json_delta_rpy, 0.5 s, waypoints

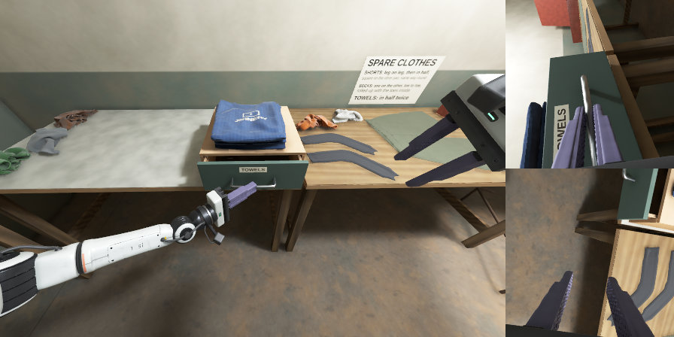R 411 -327 1100, 34 1 -94, 94 2 34, 50. L 553 2 870, 65 -75 -7, -6 5 -100, 13. Base. Head 0 43. Camera 156 0 1341, 73 0 -69, 0 -100 0

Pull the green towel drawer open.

{"right": {"position": {"x": -2.3, "y": 0.0, "z": 0.9}, "rotation": {"roll": 0.0, "pitch": -0.2, "yaw": 0.0}}, "left": {"position": {"x": -98.9, "y": -1.5, "z": 11.7}, "rotation": {"roll": -0.4, "pitch": -1.6, "yaw": -0.1}, "grip": 0.00}, "base": {"forward": -0.1, "left": 0.0, "turn_left": 0.0}, "head": {"pan": -0.1, "tilt": 0.0}}
